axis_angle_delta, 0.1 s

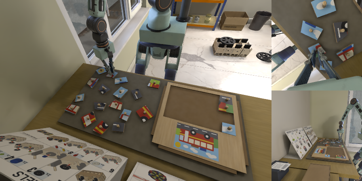R 339 -219 46, 0 0 -100, 92 -40 0, 10. Base. Camera 825 151 576, -57 -25 -78, -32 94 -7

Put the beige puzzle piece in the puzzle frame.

position: 0.0 0.0 0.6; gripper: 0.0
